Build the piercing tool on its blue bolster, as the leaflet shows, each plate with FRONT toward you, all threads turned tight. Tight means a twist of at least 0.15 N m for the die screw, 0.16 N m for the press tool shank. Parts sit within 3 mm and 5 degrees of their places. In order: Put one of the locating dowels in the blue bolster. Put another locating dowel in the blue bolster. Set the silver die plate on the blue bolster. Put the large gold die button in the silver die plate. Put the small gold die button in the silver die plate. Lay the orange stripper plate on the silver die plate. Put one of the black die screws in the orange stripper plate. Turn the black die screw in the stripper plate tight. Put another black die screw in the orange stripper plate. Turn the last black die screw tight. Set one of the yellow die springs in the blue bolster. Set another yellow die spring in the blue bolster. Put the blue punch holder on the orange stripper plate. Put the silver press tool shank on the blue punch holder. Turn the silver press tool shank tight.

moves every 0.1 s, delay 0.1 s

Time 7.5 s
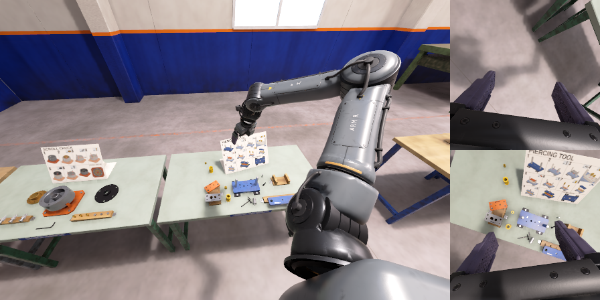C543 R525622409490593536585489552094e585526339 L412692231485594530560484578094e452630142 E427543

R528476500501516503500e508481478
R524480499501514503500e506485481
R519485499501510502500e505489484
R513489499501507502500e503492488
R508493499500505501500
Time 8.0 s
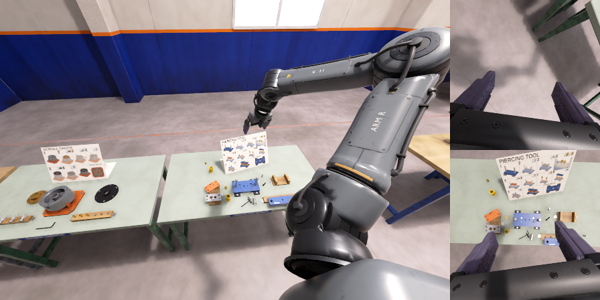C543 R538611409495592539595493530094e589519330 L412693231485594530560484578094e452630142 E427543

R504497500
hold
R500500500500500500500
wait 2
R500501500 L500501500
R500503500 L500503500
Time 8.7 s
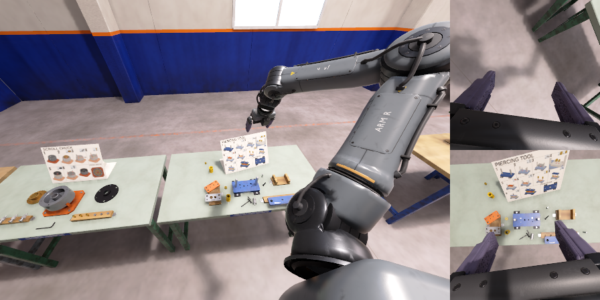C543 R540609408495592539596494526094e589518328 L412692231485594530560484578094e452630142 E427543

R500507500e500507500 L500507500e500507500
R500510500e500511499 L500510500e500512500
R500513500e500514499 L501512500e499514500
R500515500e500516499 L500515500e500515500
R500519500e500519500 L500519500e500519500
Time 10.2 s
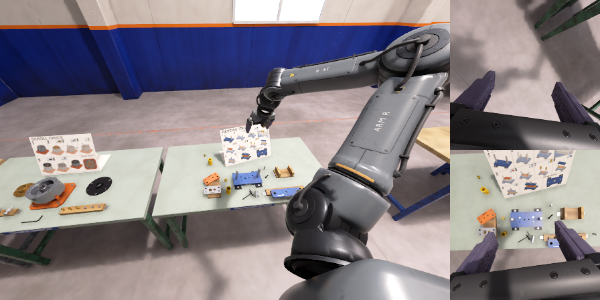C543 R540611409495592540596494526094e589518329 L412694231485594530560484578094e453630142 E427543

R500520500e500520500 L501520500e500520500
R500519500e500520500 L500520500e500520500
R500519500e500520499 L500519500e500520500
R500520500e500520500 L500520500e500521500
R500521500e500520500 L500521500e500520500
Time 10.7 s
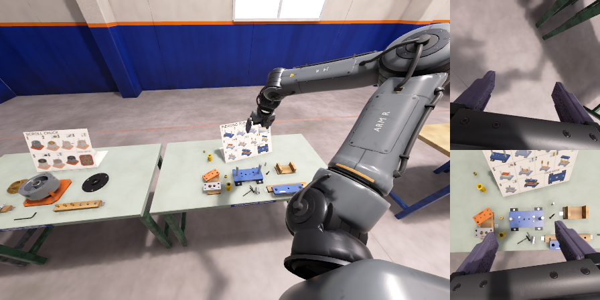C543 R540611409495592540596494526094e589518329 L412694231485594530560484578094e453630142 E427543

R500520500e500520500 L500520500e500520500
R500521500e500521500 L500521500e500520500
R500521500e500521500 L500521500e500521500
R500521500e500521500 L500521500e500521500
R500520500e500521500 L500520500e500521500
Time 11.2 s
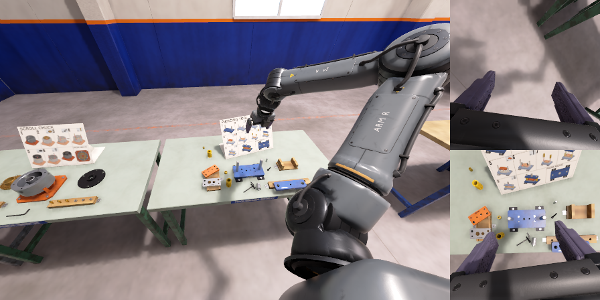C543 R540611409495592539596494526094e589518329 L412694231485594530560484578094e453630142 E427543

R500519500e500520499 L500519500e500520500
R500521500e500520500 L500521500e500520500
R500521500e500520500 L500521500e500520500
R500519500e500520499 L500519500e500520500
R500519500e500520499 L500519500e500520500
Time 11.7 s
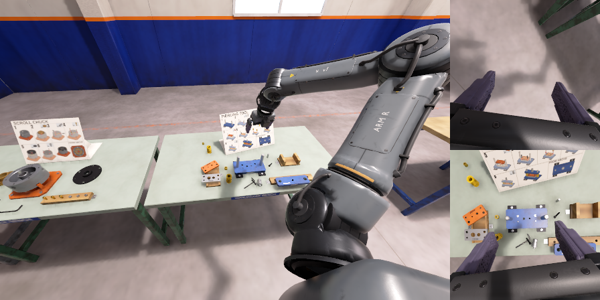C543 R540611409495592539596494526094e589518329 L412694231485594530560484578094e453630142 E427543

R500521500e500521500 L500521500e500520500
R500522500e500521500 L500522500e500521500
R500521500e501521500 L500521500e500521500
R500520500e501520500 L500520500e500521500
R500519500e500520500 L500519500e500520500
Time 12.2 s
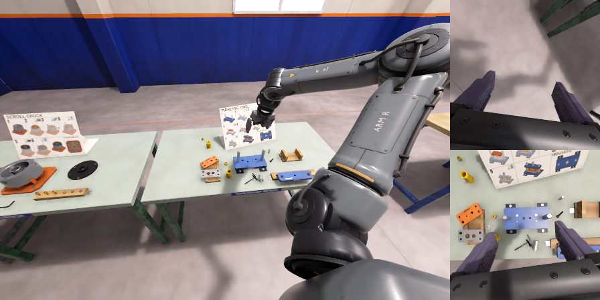C543 R540611409495592540596494526094e589519329 L412694231485594530560484578094e453631142 E427543

R500520500e500520500 L500520500e500520500
R500520500e500520499 L500519500e500520500
R500521500e500520500 L500520500e500521500
R500521500e500520500 L500521500e500520500
R500520500e500520500 L500521500e500520500
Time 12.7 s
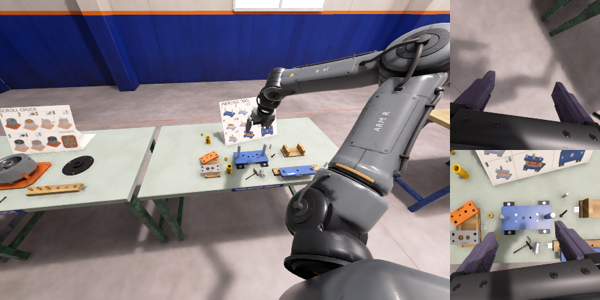C543 R540611409495592540596494526094e589518329 L412694231485594530560484578094e453630142 E427543

R500519500e500520499 L500520500e500520500
R500519500e500520499 L500519500e500520500
R500518500e500519499 L500517500e499520500
R500515500e500518498 L500514500e499519500
R500511500e500514498 L500512500e499514500
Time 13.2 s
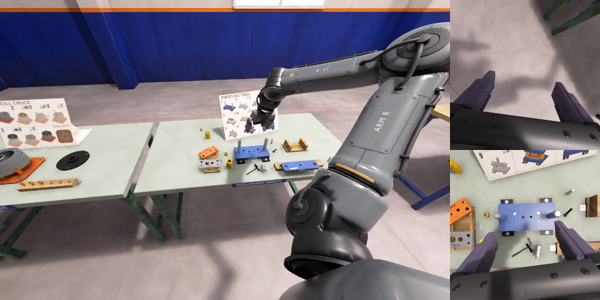C543 R540610409495592540596494526094e589518329 L412694231485594530560484578094e452630142 E427543

R500508500e501509499 L500508500e500509500
R500505500e501505500 L500505500e500505500
hold
hold
R503501503500500500460
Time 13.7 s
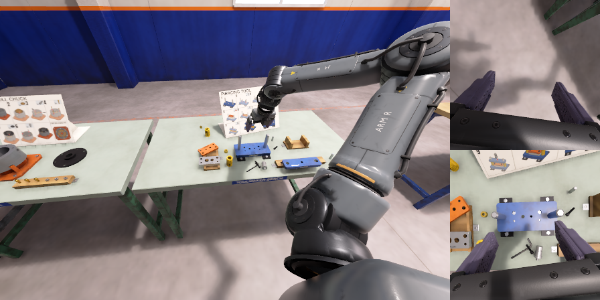C543 R540609408495592540596494526094e589518328 L412692231485594530560484578094e452630142 E427543

R518501515501501501460e514514503 L500501500
R534500527502503502460e525527505
R541500532502503502500e520523504
R542501532502503501460e510513503
R540505532503503501461
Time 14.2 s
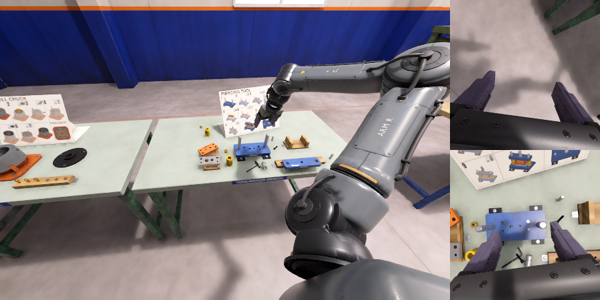C543 R555609420494591542597496522066e597527330 L412692231485594530560484578094e452630142 E427543

R538511530503503501500
R531526524503503501500
R523540518503503502500
R518547514503503502500e503521513
R516548513503503502500
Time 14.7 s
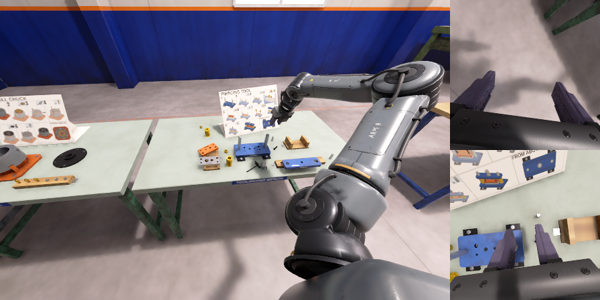C543 R571620433494589546599498517034e599534334 L412692231485594530560484578094e452630142 E427543

R515548513503503502500
R513543511502502501500
R508527507502502501500
R503511503
R501503501
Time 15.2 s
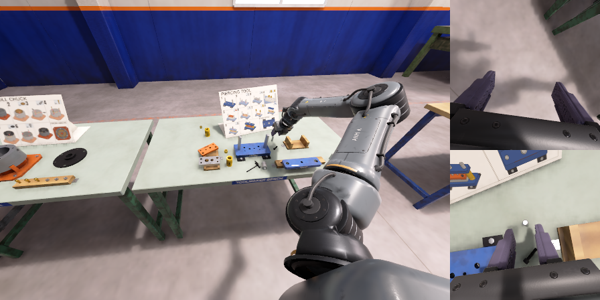C543 R579643440494587549599500512034e599546341 L412693231485594530560484578094e452630142 E427543

R500501500
hold
hold
R498513508
R497526515
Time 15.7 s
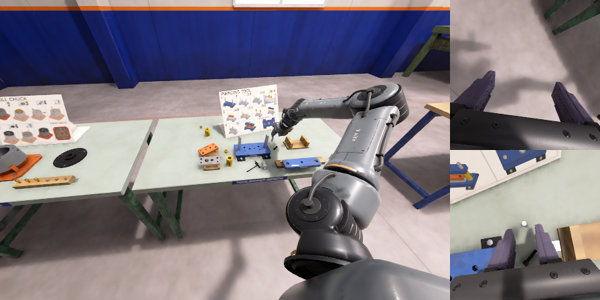C543 R579644440494586550599500512034e599546341 L412693231485594530560484578094e452630142 E427543

R497525514
R499517510
R500509505
hold
hold
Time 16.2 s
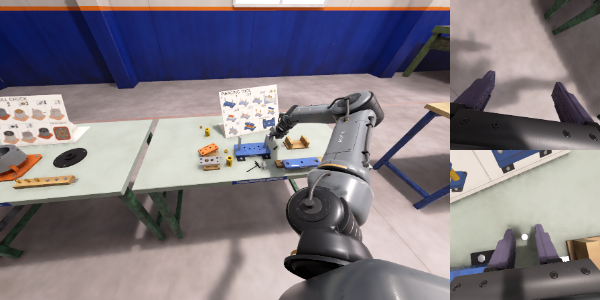C543 R578654446494586550599500512034e594554348 L412693231485594530560484578094e452630142 E427543

R500500500500500500466
hold
hold
hold
hold
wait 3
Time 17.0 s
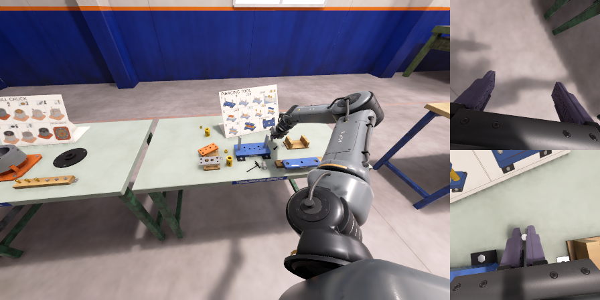C543 R578654446494586550599500512011e594554348 L412693231485594530560484578094e452630142 E427543

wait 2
R497485498500498500500
R493469496500496500500
R486462493499493499500
R476463489499489499500e505481488
R465474484499488500500
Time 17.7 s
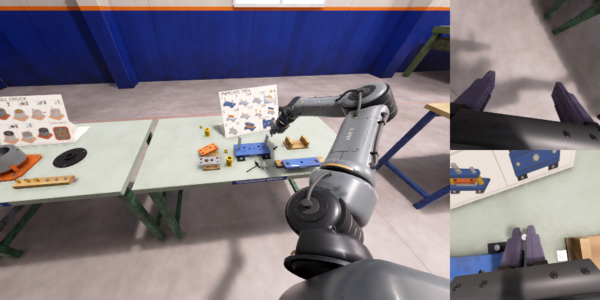C543 R573641443490587549598499520011e596547344 L412693231485594530560484578094e452630142 E427543

R458487480499488501500
R454495478499488500500
R453499478500488500500
R454500478500488501500
R454502478500488501500
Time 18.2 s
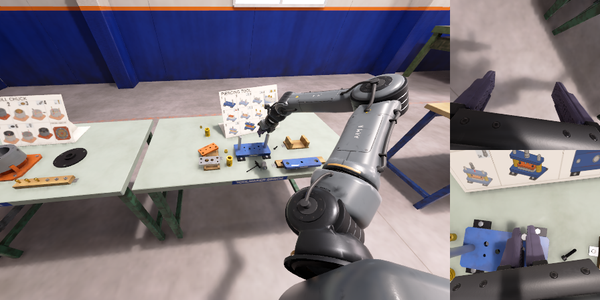C543 R549635432479587545591500542010e596541341 L412692231485594530560484578094e452630142 E427543

R456508479500488500500
R460515481500489500500
R471521486500491501500
R484523492501494501500
R493516497
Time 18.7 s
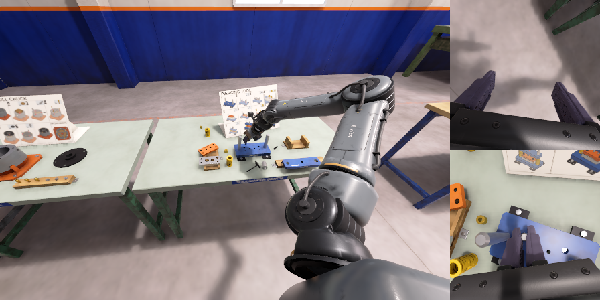C543 R529644422470587540580500560010e593544345 L412692231485594530560484578094e452630142 E427543

R498507499
hold
hold
hold
R500502500
R500505500
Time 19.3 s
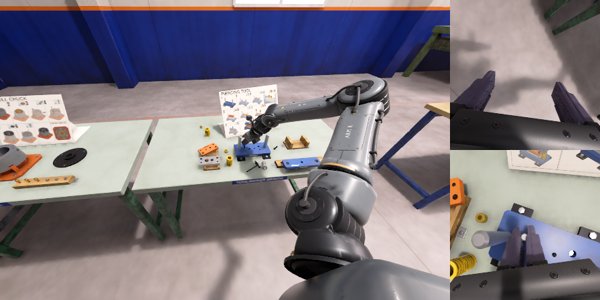C543 R528646421470586540580500560010e592545346 L412692231485594530560484578094e452630142 E427543

R500506500
R500505500
R500503500
hold
hold
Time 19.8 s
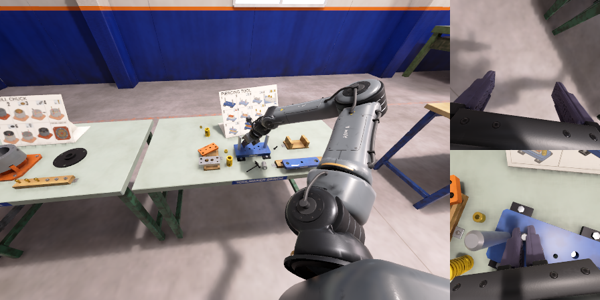C543 R528648421470586540580500560010e592546347 L412692231485594530560484578094e452630142 E427543

R500505500
R500509500e500507503
R500507500
hold
hold
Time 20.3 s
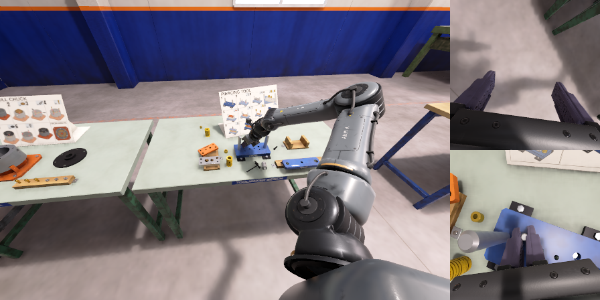C543 R528650421469586540580500560010e592547347 L412693231485594530560484578094e452630142 E427543

hold
R500504499500500499510
hold
R500504499499500500500
hold
hold
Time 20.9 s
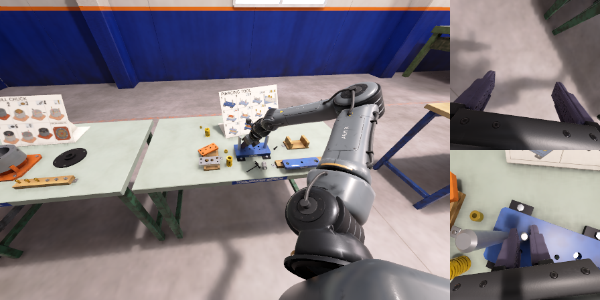C543 R528651421470587540580500560020e592548347 L412693231485594530560484578094e452630142 E427543

hold
R501491501
R502476500500501500500
R508464499499504500500
R518458497498508499500
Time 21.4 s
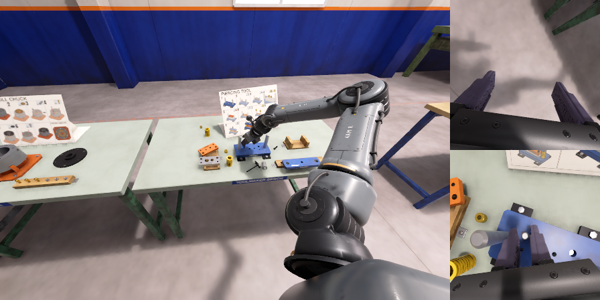C543 R529644421470587540581501559020e593545346 L412692231485594530560484578094e452630142 E427543

R526455496497512499500
R530455495497514499500
R536462494497514499513e513482476
R543473492497515499500e515486475
R550485491498515499500
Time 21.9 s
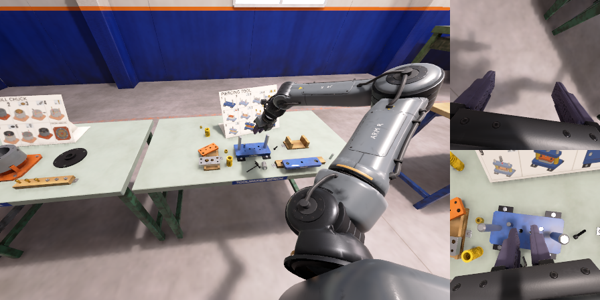C543 R545621419481589542592501538020e599534334 L412693231485594530560484578094e452630142 E427543

R554494490498514499500
R555499490498514499500
R555500490499514499500
R551500491499513499500
R545500492499511499500e517510484
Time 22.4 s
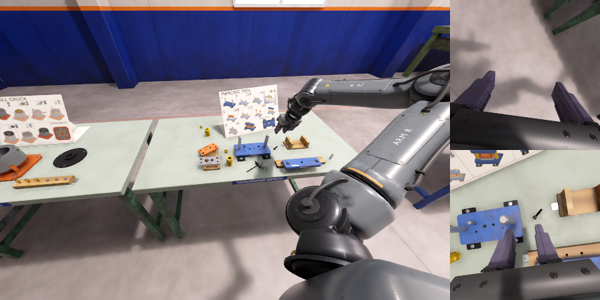C543 R575618413494590543599501511033e607529320 L412693231485594530560484578094e452630142 E427543

R542500493499511499500e530536486
R540500494500510500500e536558488
R539500493500510499500e532568490
R537500493500509499500e521564495
R522500496500506499500e510538497
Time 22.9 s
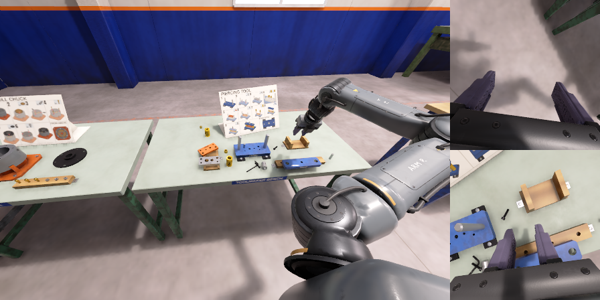C543 R598618410503590543600500492033e622551313 L412693231485594530560484578094e452630142 E427543

R507500499
hold
hold
hold
R500501500 L500498500
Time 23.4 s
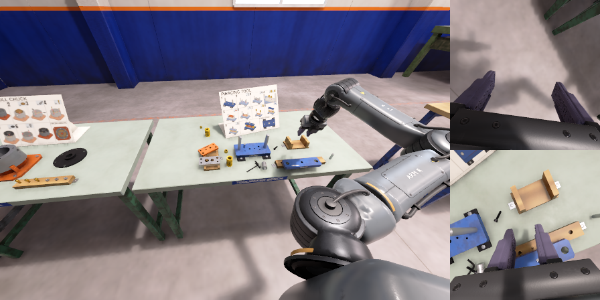C543 R602618409506590542599499488033e625561312 L412693231485594530560484578094e452630142 E427543

R500501500e501498500 L500494500e500494500
Re501496499 L500490500e500489500
Re501494499 L500488500e501486500
Re502494499 L500486500e501485500
Re501493499 L500483500e500482500
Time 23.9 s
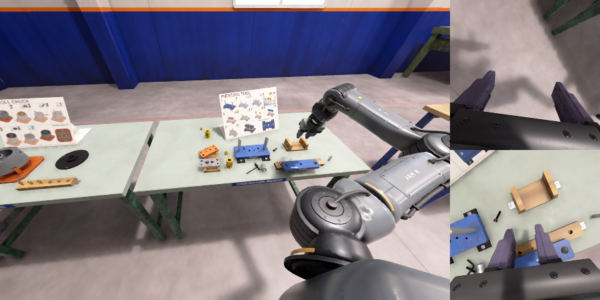C543 R602625409506590542599499488033e625564312 L412693231485594530560484578094e452630142 E427543

Re501492499 L500481500e500481500
Re501492499 L500480500e500481500
Re501493499 L500482500e500482500
Re501494499 L500484500e500483500
Re501495500 L500486500e500485500
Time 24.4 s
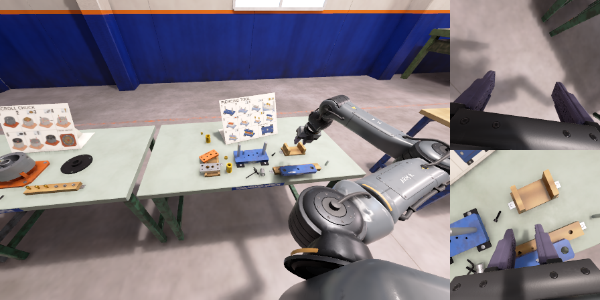C543 R602634409506590542599499488033e626570312 L412692231485594530560484578094e452631142 E427543

R500499500e500497500 L500488500e500488500
L500492500e500492500
L500496500
hold
L500499500
hold
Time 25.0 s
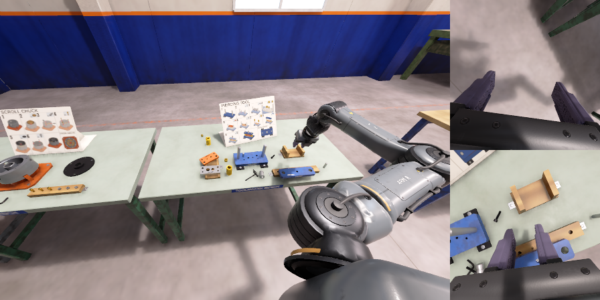C543 R602638409506590542599499488033e626573312 L412693231485594530560484578094e452630142 E427543

hold
hold
hold
Re500494500
Re500488499
Re499482500
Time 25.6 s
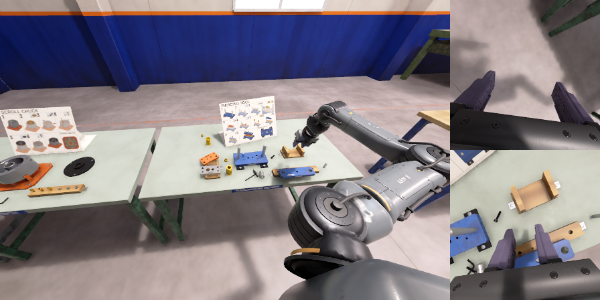C543 R602639409506590542599499488033e626572312 L412693231485594530560484578094e452630142 E427543

Re498473499
Re496467500
Re494469502
Re493473503
Re492474503
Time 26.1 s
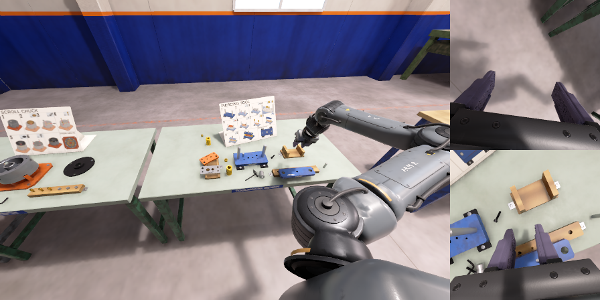C543 R602638409506590542599499488033e624557313 L412693231485594530560484578094e452630142 E427543

Re491475504
Re490476504
Re489477505
Re488478505
Re487478506
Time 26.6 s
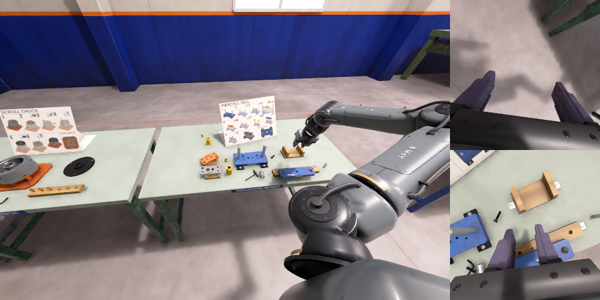C543 R602638409506590542599499488033e619544315 L412693231485594530560484578094e452630142 E427543

Re486479506
Re485480507
Re484481507
Re484482508
Re483483508
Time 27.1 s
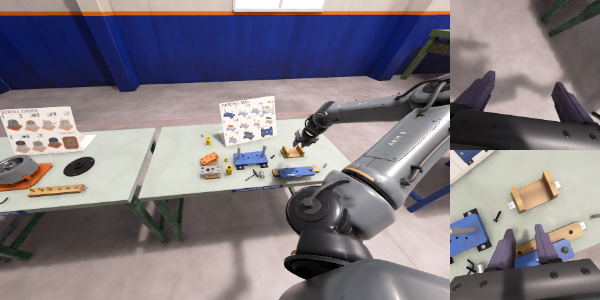C543 R602638409506590542599499488033e610532319 L412692231485594530560484578094e452630142 E427543

Re482484509
Re481485509
Re480486510
Re480488510
Re480489510
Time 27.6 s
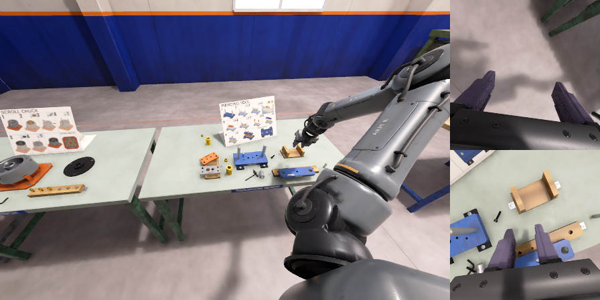C543 R602639409506590542599499488033e600524324 L412693231485594530560484578094e452630142 E427543

Re479490510
Re479491511
Re479493511
Re479494511
Re478495511
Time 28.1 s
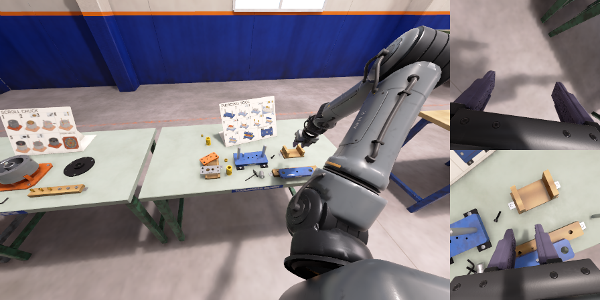C543 R602638409506590542599499488033e588518330 L412693231485594530560484578094e452630142 E427543

Re478497512
Re478498512
Re478499512
Re478501512
Re479502512
